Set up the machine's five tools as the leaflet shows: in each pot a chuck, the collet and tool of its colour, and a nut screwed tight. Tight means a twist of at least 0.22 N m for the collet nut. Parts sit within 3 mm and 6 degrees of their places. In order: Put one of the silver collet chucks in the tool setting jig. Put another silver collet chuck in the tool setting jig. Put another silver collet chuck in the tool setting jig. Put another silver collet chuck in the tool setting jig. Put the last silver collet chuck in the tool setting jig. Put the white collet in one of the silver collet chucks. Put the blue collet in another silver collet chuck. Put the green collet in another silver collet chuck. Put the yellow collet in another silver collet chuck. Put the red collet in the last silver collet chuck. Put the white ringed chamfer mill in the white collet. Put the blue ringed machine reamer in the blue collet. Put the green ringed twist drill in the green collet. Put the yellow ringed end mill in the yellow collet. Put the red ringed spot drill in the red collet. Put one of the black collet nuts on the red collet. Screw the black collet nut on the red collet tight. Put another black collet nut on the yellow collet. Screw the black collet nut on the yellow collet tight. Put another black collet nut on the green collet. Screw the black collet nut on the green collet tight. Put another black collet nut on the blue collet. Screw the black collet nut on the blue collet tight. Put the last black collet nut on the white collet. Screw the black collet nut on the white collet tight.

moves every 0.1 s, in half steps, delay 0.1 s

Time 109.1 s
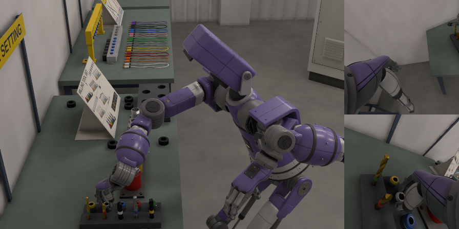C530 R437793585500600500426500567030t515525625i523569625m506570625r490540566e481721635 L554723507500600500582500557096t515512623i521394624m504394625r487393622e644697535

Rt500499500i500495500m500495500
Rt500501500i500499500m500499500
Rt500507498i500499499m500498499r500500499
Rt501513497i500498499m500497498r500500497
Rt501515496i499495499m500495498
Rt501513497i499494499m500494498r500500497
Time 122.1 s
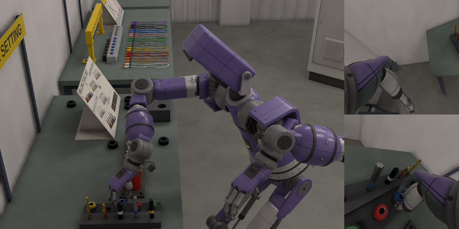C530 R452786587500600500416500445025t515525624i523566626m506565626r490541558e469711673 L554723507500600500582500557096t515512623i521394624m504394625r487393622e644698535

R502396539m500493497r500501499e504440554
R501404557t500513497m500494498e508446564
R502414573r500501499e515454578
R504426583r500501499e521464591
R503434593e529470600
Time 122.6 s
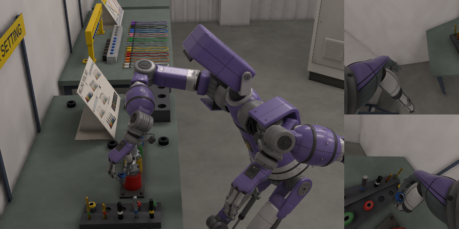C530 R452762601499600500416499445025t515525624i523565625m506565625r490542556e472698692 L554723507500600500582500557096t515512623i521394624m504394625r487393622e644697535

R503446600
R505456604
R504462609
R504470609
R504476609
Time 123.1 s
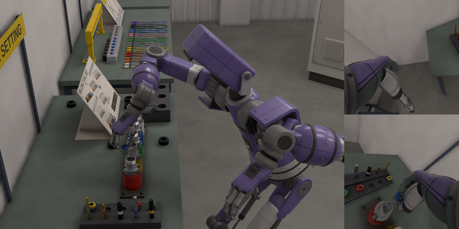C530 R453749628499600500416499445025t515525624i523565625m506565625r490543555e484698720 L554723507500600500582500557096t515512623i521394624m504394625r487393622e644698535

R504480614
R503486615
R504490617
R503494612
R503500612
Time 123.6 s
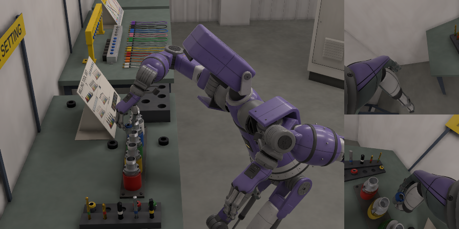C530 R454745658499600500416499445025t515525624i523565625m506565625r490543555e506709742 L554723507500600500582500557096t515512623i521394624m504394625r487393622e644698535

R505504611e586550542
R505510611e585554533
R504516609e580548525
R503524600e573540517
R505534589e560536509
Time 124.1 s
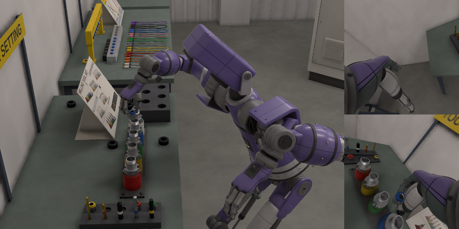C530 R455748688499600500416499445025t515525624i523565625m506565625r490543555e529722751 L554723507500600500582500557096t515512623i521394624m504394625r487393622e644698535

R502534556502500499500e538522504
R500536526e520510501
R500520507
R501506502
hold
